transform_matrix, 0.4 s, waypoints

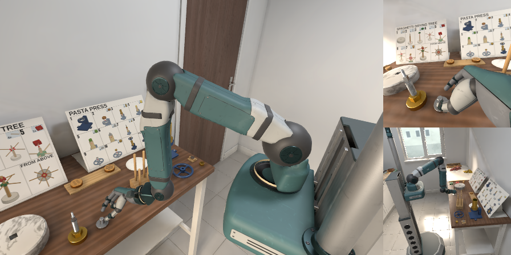R 543 192 909, 33 66 -67, 89 -46 -1, 18, tips 15 24 124, 15 70 126, 6 43 74. Base. Camera 78 519 1528, 39 -80 -45, -88 -47 8
matrix: 0.312 0.889 0.334 0.543 0.594 -0.457 0.662 0.192 0.741 -0.008 -0.671 0.909; gripper: 0.018; thumb: 0.015 0.024 0.124; index: 0.015 0.070 0.126; middle: 0.006 0.043 0.074
base: 0.000 0.000 0.000

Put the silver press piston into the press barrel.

matrix: 0.297 0.899 0.321 0.549 0.601 -0.438 0.669 0.204 0.742 -0.006 -0.670 0.889; gripper: 0.017; thumb: 0.015 0.025 0.124; index: 0.015 0.070 0.125; middle: 0.006 0.044 0.074
